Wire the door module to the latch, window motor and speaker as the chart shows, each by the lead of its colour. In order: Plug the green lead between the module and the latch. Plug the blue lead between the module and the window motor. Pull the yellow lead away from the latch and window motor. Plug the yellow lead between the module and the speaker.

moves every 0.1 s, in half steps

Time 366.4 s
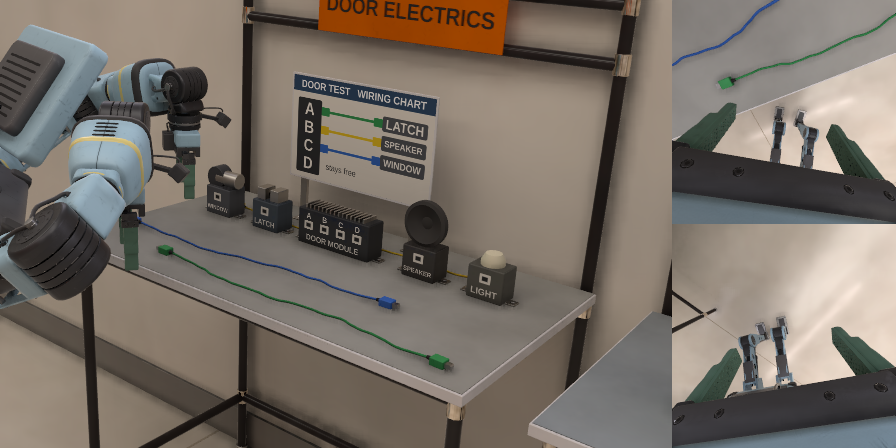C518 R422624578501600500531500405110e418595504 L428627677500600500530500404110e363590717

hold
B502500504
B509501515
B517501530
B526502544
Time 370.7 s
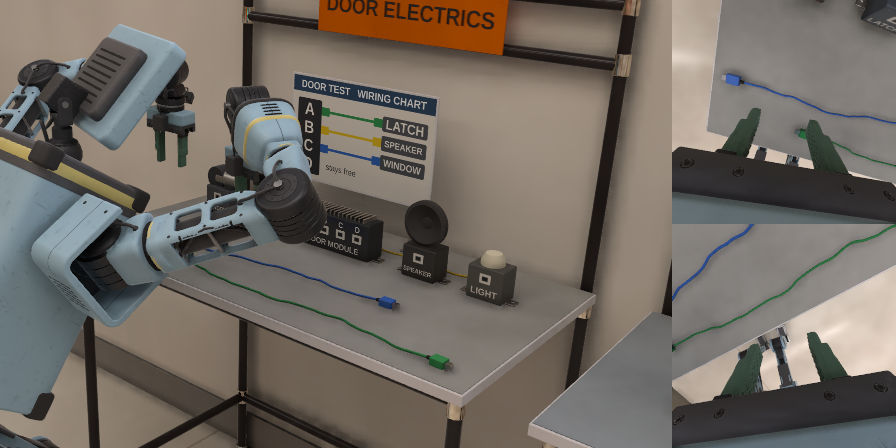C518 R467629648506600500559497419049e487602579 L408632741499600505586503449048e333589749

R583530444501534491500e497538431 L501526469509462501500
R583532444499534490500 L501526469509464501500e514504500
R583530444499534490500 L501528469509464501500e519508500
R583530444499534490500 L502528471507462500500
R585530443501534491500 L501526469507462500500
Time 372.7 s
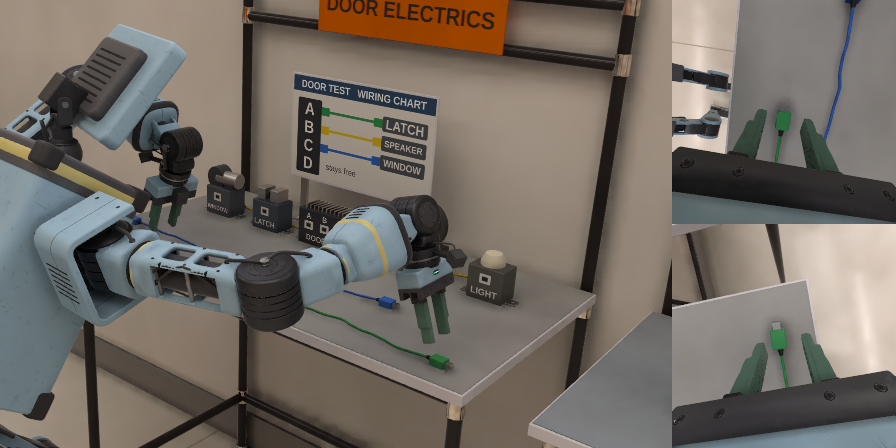C518 R554660589526594479440499420042e482625551 L408660708475594522567500574042e359589738

R520504491500506496500e502492504 L500506493503492499500e505500496
hold
hold
hold
R497508508500502500500 L506510502
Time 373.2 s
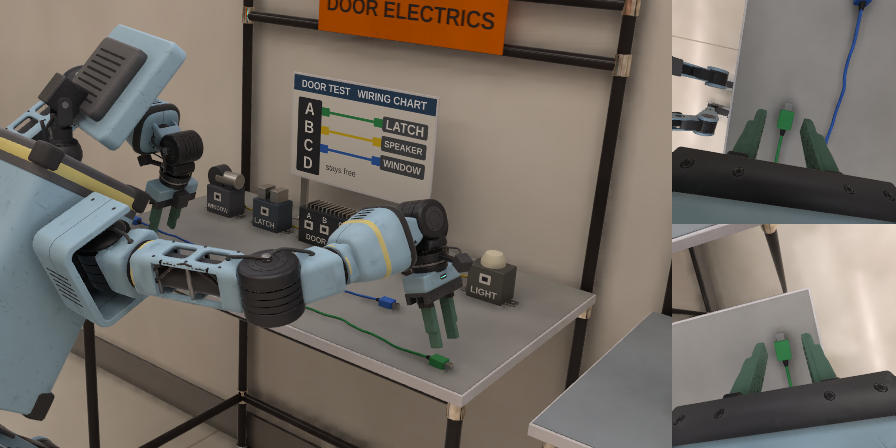C518 R556661587527594479438500421042e482624551 L408661708474594522564499577042e360589737

R495518516 L511524502497500501500
R493532519500502500500 L511538502
R492540516500502500500 L511544502
R495538508 L507542500
R499532502 L503534499
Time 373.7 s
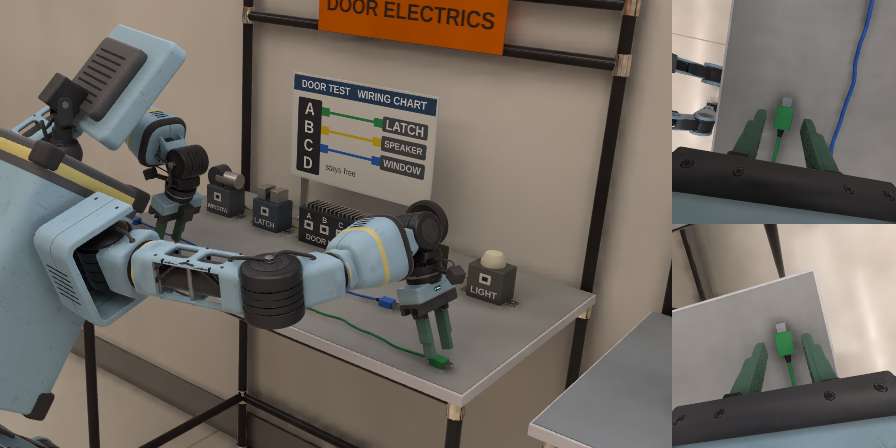C518 R555669591527594478437500423042e483626552 L411670708474594521564501577042e364595738

R500520500 L500522500
R500512500 L500512500
L500506500
L500502500
hold
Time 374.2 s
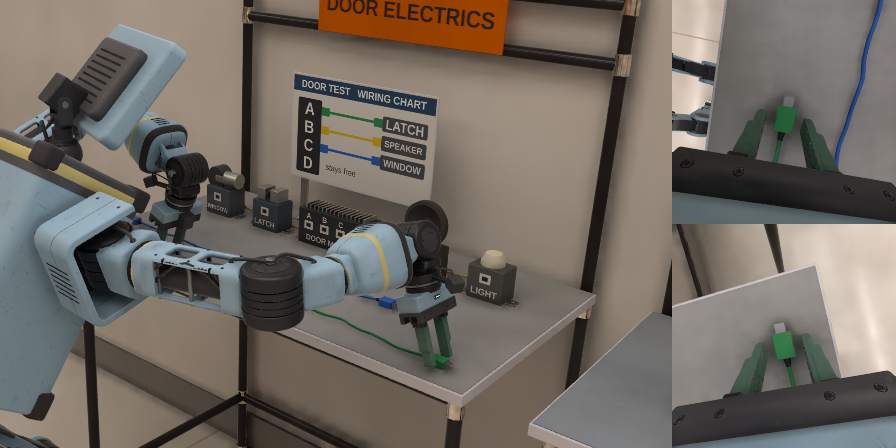C518 R555672591526594478437500423042e483626551 L411673708474594521564500577042e365596738

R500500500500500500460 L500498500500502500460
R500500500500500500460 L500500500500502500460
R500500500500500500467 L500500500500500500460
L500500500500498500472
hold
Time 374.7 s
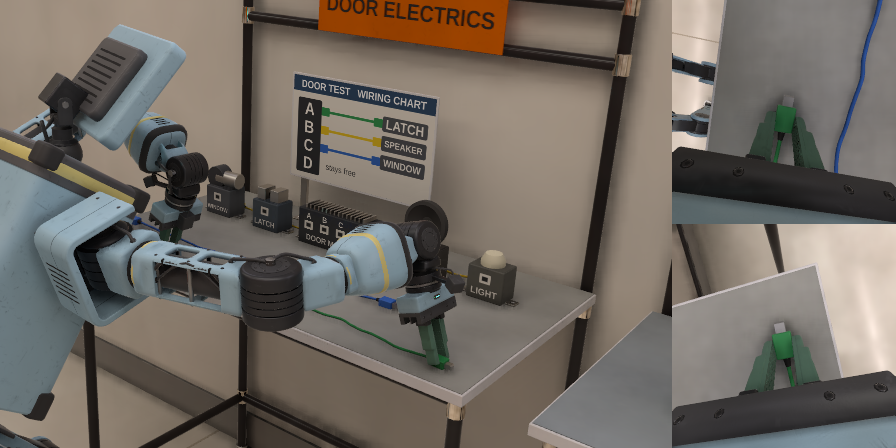C518 R555672591526594478437500423021e483626551 L411673708474594521564500577021e365596738

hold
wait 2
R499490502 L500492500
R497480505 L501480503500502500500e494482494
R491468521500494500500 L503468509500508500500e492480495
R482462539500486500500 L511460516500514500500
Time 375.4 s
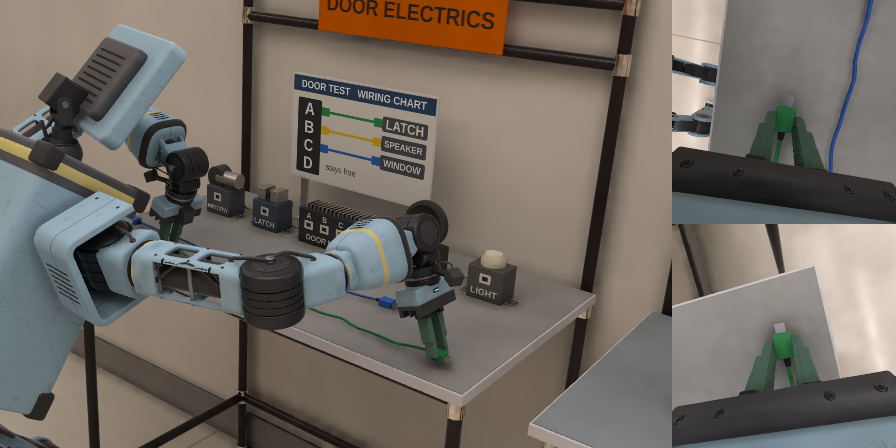C518 R554668593527594479438500422021e483625552 L411669709474594522566500575021e364594738

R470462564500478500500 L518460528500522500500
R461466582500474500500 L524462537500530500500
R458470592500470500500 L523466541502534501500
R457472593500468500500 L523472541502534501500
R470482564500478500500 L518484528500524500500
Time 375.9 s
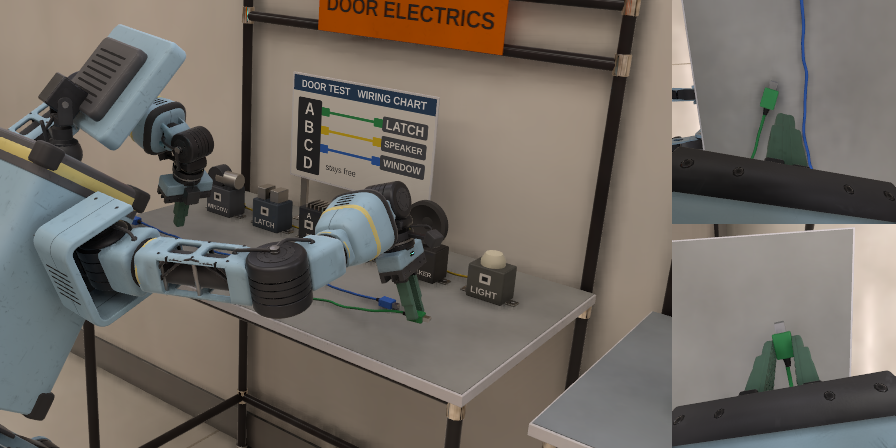C518 R544659614532594486459500409021e485623557 L417660718481594528584501555000e361592739

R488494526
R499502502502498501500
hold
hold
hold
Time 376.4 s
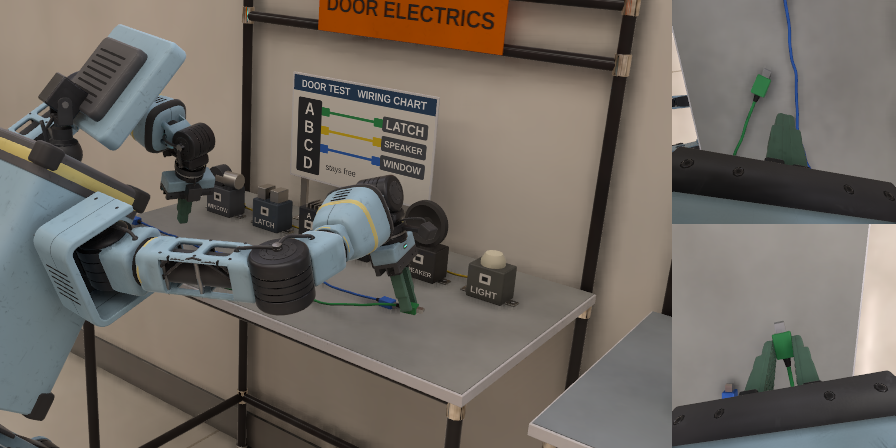C518 R542658617532594488463501407021e486622558 L418659719482594529586501551000e360592739

R500500500 L488502504500506500540
L472506506500512500540
L453510510500520500540
L441512514500524500530
L446510513500520500500
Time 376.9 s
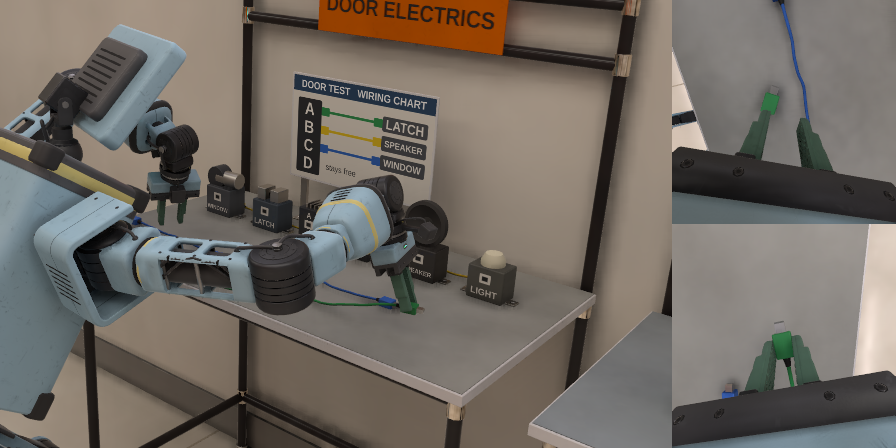C518 R542658617532594488463500407021e486622558 L409661721486594531592500540041e352592744

L463506509500516500500
L482502502
hold
L500500500
hold
L500502500
